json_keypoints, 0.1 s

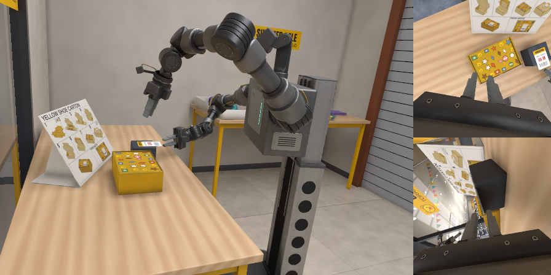R 507 -240 79, 75 65 -11, -12 -3 -99, 20. L 576 162 309, 32 -13 -94, -38 -93 0, 22. Base. Camera 510 1307 550, -13 -96 -27, -99 11 9
{"right": {"points": [417.1, -318.0, 91.7, 509.8, -239.6, 98.9, 505.1, -240.7, 58.9]}, "left": {"points": [538.0, 177.7, 421.5, 568.2, 142.5, 308.8, 584.4, 181.8, 308.8]}, "base": [0.0, 0.0, 0.000]}

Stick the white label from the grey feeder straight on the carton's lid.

{"right": {"points": [438.5, -307.4, 87.6, 531.4, -229.3, 96.6, 527.4, -230.2, 56.5]}, "left": {"points": [538.1, 178.2, 421.5, 568.3, 142.9, 308.8, 584.4, 182.2, 308.9]}, "base": [0.1, 0.0, 0.000]}
